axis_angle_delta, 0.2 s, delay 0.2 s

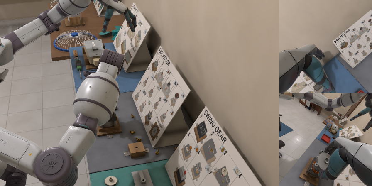R 641 22 169, -1 0 -100, -18 98 0, 69, tips 22 13 153, 33 102 154, 9 102 154. L 710 397 321, 0 0 -100, -100 0 0, 119, tips 22 14 152, 30 -130 154, 6 -130 154. Camera 737 -1275 1004, 3 84 -54, 100 -5 -2

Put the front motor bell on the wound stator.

right position: 0.0 0.0 -3.0; rotation: -0.31 -0.85 0.42 0.1; gripper: 5.4; thumb: 0.1 1.9 -0.2; index: -0.1 -0.9 -0.1; middle: 0.0 -0.9 -0.2
left position: -0.1 0.0 0.0
